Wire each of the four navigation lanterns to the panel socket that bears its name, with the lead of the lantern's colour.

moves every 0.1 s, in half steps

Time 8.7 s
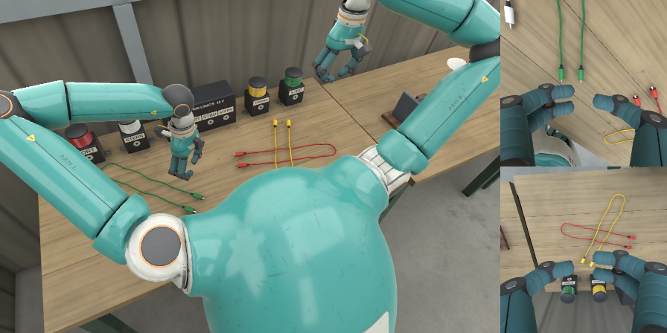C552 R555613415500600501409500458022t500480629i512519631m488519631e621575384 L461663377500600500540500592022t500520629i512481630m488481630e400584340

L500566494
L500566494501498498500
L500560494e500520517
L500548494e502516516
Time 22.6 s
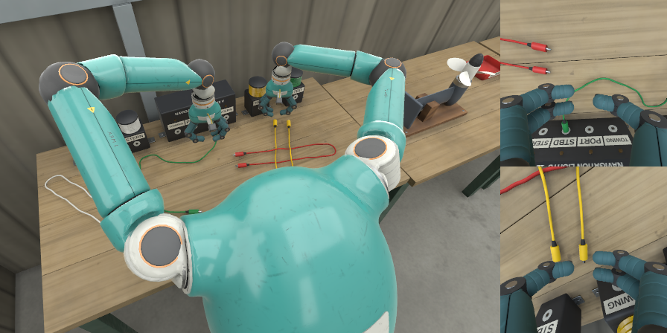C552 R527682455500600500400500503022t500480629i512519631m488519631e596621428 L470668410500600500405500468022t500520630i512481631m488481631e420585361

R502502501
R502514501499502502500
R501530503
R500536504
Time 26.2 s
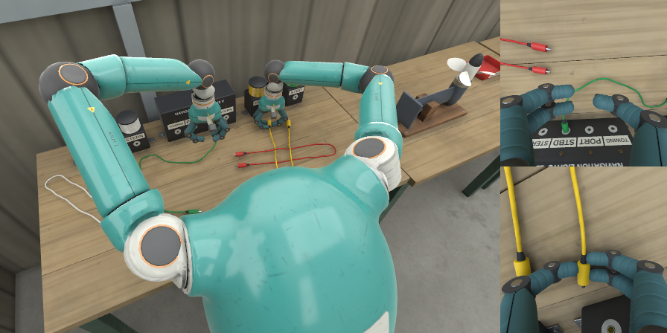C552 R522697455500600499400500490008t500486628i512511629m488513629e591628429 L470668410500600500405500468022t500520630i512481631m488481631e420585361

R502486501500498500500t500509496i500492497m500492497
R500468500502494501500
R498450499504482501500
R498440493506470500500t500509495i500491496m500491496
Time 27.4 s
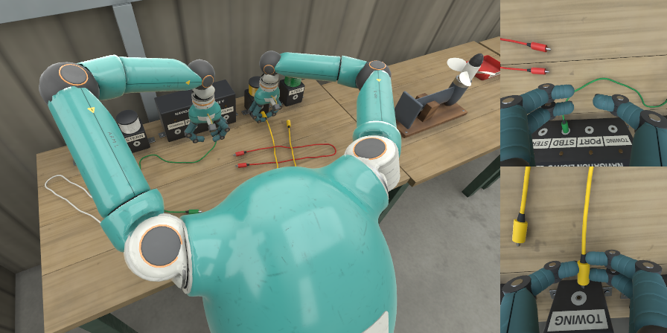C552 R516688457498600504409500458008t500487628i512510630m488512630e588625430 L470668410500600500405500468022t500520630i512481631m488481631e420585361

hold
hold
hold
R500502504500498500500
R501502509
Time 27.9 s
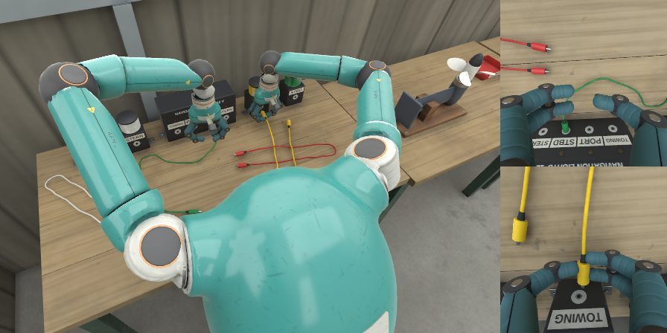C552 R517689458498600505410500457008t500487628i512510630m488512630e588625430 L470668410500600500405500468022t500520630i512481631m488481631e420585361

R502502511500496500500
R502502511500496500500
R501500509500496500500
R501500509500496500500
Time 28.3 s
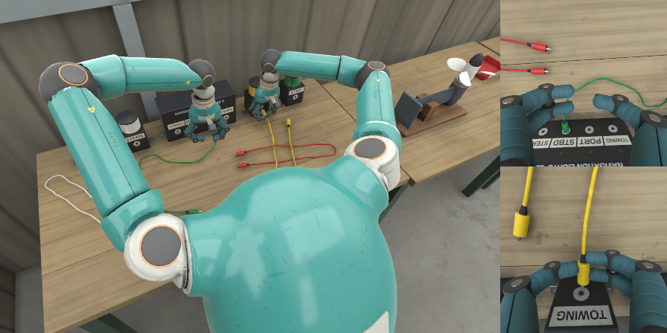C552 R517689460498600504411500455008t500487628i512510630m488512630e588625430 L470668410500600500405500468022t500520630i512481631m488481631e420585361

R500500511500494500500
R500502511
R500502511502498501500
R498500512
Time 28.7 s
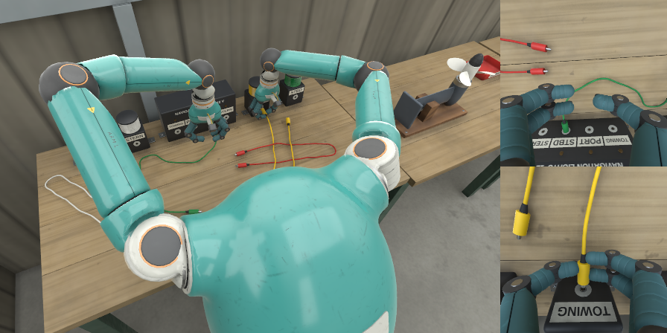C552 R517689463497600505412500452008t500487628i512510630m488512630e587625430 L470668410500600500405500468022t500520630i512481631m488481631e420585361

R496496509
R495494509
R494496510
R494498510
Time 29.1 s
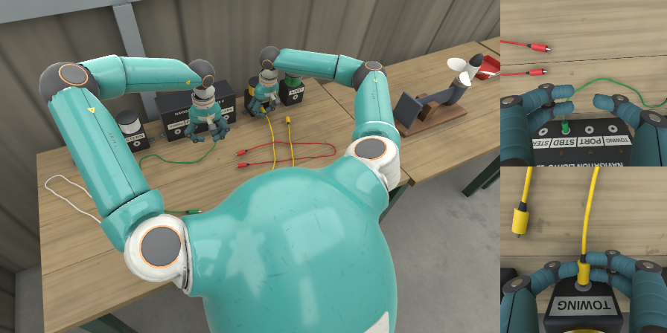C552 R516689464498600505412500452008t500487628i512510630m488512630e586626431 L470668410500600500405500468022t500520630i512481631m488481631e420585361

R495498513
R493496517
R491496518
R491498518
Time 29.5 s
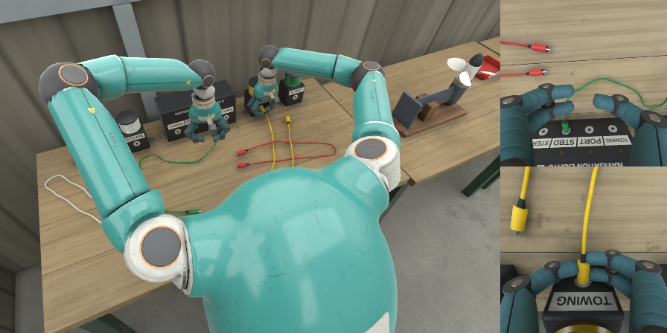C552 R516688465498600504412500452008t500487628i512510630m488512630e585626431 L470668410500600500405500468022t500520630i512481631m488481631e420585361

R494498515499500502500
R494498515
hold
hold
R497500507i500492496 L477502493
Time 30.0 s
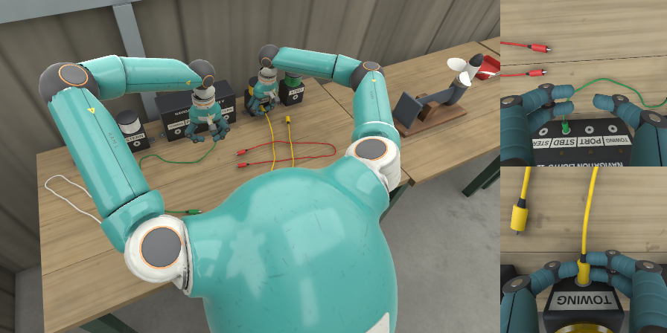C552 R516688465497600504412500452008t500487628i512510630m488512630e584626431 L470668410500600500405500468022t500520630i512481631m488481631e420585361

R499502502t500504498i500497498m500496498 L452502481
R500502500t500497500i500505499m500503499 L433500474
R500498500t500494501i500509500m500507500 L422500468
R501480496498500499500t500493501i500509501m500507500 L412500461499500502500
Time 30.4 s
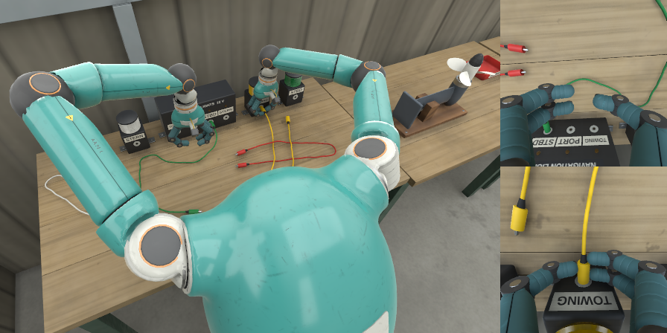C552 R516688465497600505412499452013t500484628i512514629m488515630e585626431 L456668404500600500405500468022t500520630i512481631m488481631e409585352

R504462489i500507501 L405500457e442498428
R515454467t500498501i500503501 L400498454
R524456445500498500500m500501500 L402498455
R511470427500480500500i500499500m500499500e532476489 L403500456
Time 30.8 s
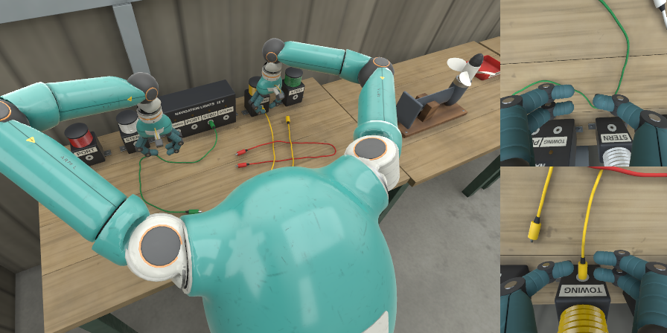C552 R519679458497600504413499451023t500479630i512520631m488520631e591621430 L435668394500600500405500468022t500520630i512481631m488481631e396586335

R491488417498458499500i500499500m500499500e510484495 L409500458
R472502423499436497500 L418500464
R460510433499420497500 L428500470
R452510441498414499500 L445498476
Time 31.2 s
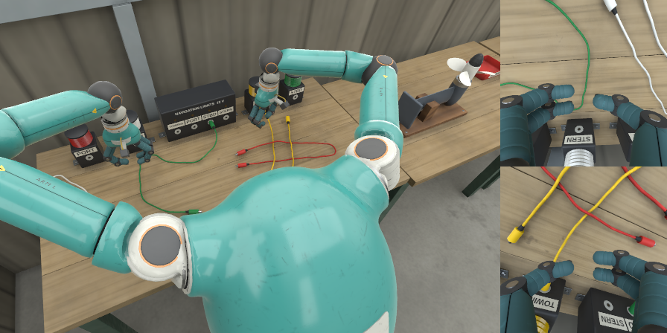C552 R513678441497600502443500418022t500480630i512519631m488519631e590620430 L417668386500600500405500468022t500520630i512481631m488481631e389590320

R452510443499412497500 L460500482
R453510443499412497500e446508511 L479500492
R453510445499414497500e447506509 L494500498
R457510451501424498500e448508508
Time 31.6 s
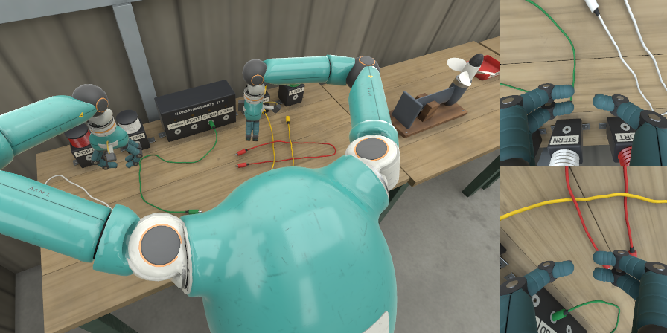C552 R503681428499600500507500400022t500480630i512519631m488519631e578623432 L411668383500600500405500468022t500520630i512481631m488481631e388591315

R465508456500436500500e457508505 L500500500
R473506466500450500500e467506502
R479504477500464500500
R490502487500480500500
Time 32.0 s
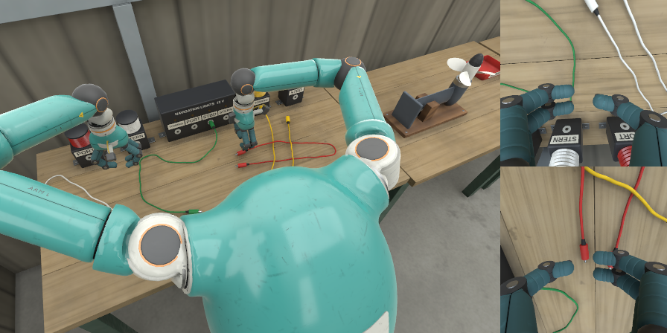C552 R496682421499600500545500411022t500480630i512519631m488519631e571624433 L411668383500600500405500468022t500520630i512481631m488481631e388591315

hold
hold
R500500500
R500504500
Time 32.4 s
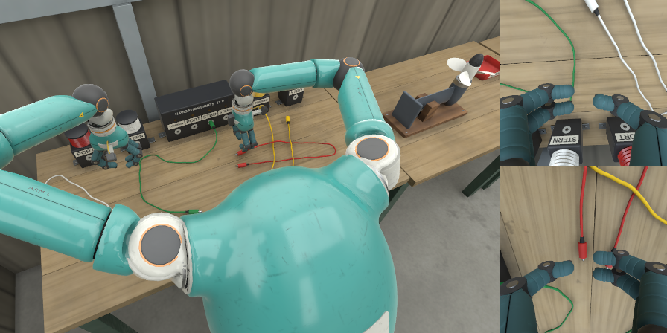C552 R496682420499600500547500412022t500480630i512519631m488519631e570624433 L411668383500600500405500468022t500520630i512481631m488481631e388591315

R501516503
R504530506
R504542506
R504544506501502498500
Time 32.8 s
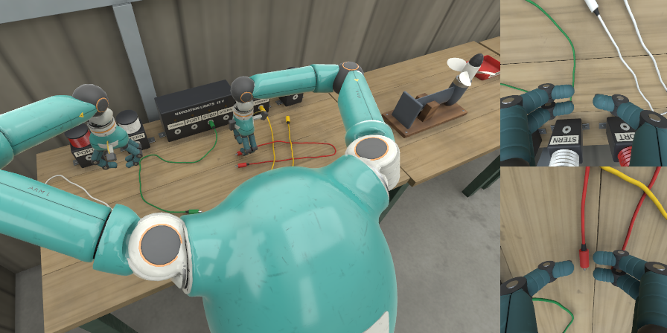C552 R497689421500600500547500412022t500480630i512519631m488519631e571627433 L411668383500600500405500468022t500520630i512481631m488481631e388591315

R503540503
R502534501
R500526500
R500518500
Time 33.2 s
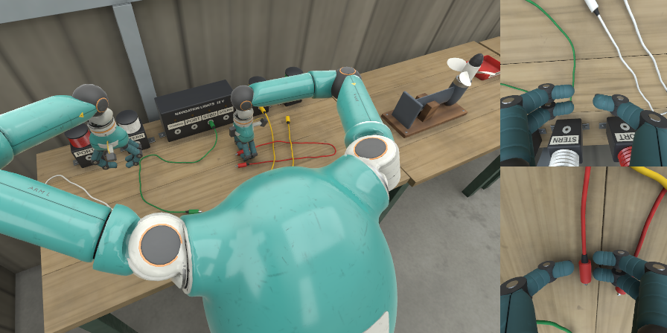C552 R497696422500600500547500411022t500480630i512519631m488519631e571632432 L411668383500600500405500468022t500520630i512481631m488481631e388591315

R500510500
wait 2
Rt500504500i500495500m500495500
hold
Rt500504500
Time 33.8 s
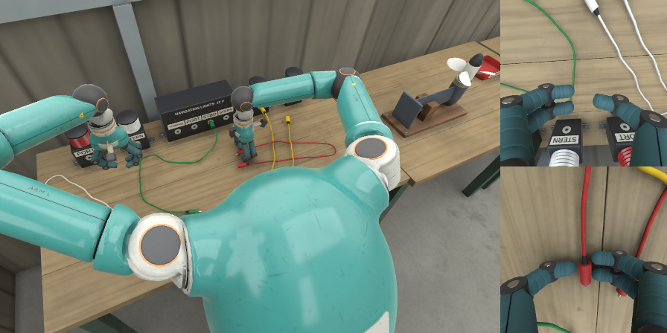C552 R497696422500600500546500411017t500482629i512516630m488516630e571632432 L411668383500600500405500468022t500520630i512481631m488481631e388591315

Rt500503500i500495500m500495500
Rt500503500m500495500
Ri500496501m500498501
Rt500498500i500496500m500501500
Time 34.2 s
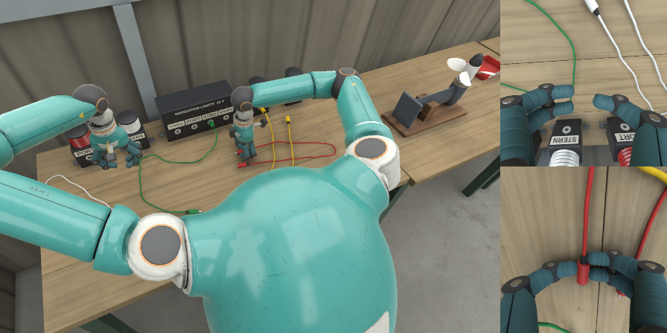C552 R497696422500600500547500411011t500484629i512512630m488513630e571632432 L411668383500600500405500468022t500520630i512481631m488481631e388591315

Rt500501500i500499500m500499500
Rt500505497i500497498m500495498
Rt500510495i500495496m500492496
R502496501500502500500t500510494i500493496m500492496
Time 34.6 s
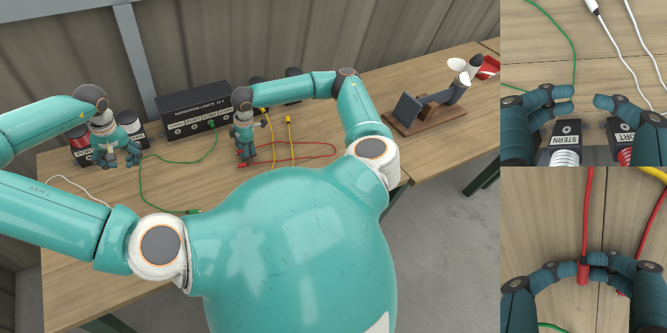C552 R497697421500600500547500411009t500485628i512511630m488512630e571632432 L411668383500600500405500468022t500520630i512481631m488481631e388591315

R501478503500508500500t500510495m500491496
R499462502499522502500i500493497
R498454499499542502500
R488450498500560500500i500492497e490472503
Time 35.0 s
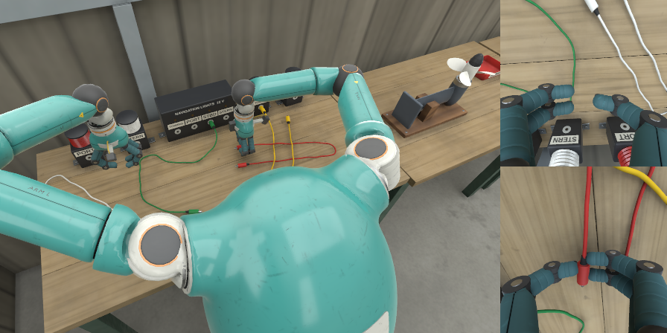C552 R497690422499600500530500405008t500486628i512510629m488511630e572629433 L411668383500600500405500468022t500520630i512481631m488481631e388591315

R467452496499574502500e473472502
R446464494499584502500
R434478494499590502500
R428490493499590502500
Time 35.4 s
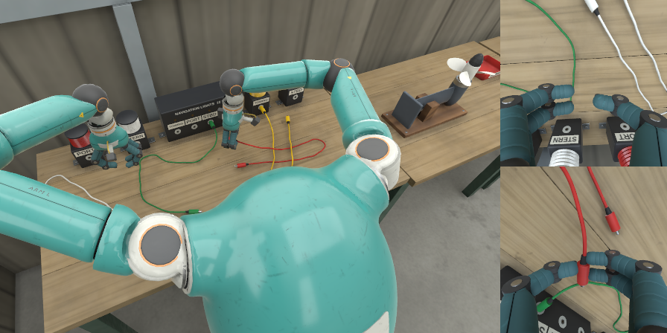C552 R487682420498600501469500405008t500486628i512510630m488511630e562625433 L411668383500600500405500468022t500520630i512481631m488481631e388591315

R423494494502590501500
R423500498502590501500
R426506508502588501500
R433516523502568501500
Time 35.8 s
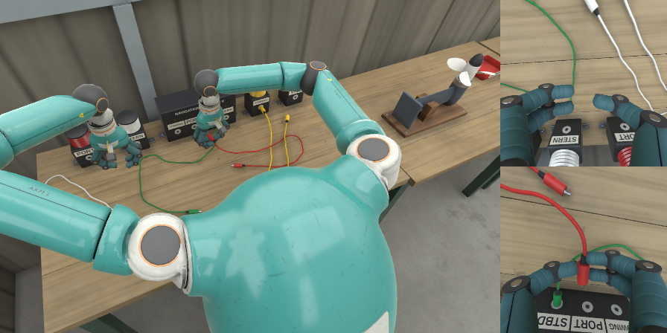C552 R470681420498600504416500445008t500486628i512510630m488511630e545626430 L411668383500600500405500468022t500520630i512481631m488481631e388591315

R440528543501532503500e448506484
R453532550
R469528546
R485522533
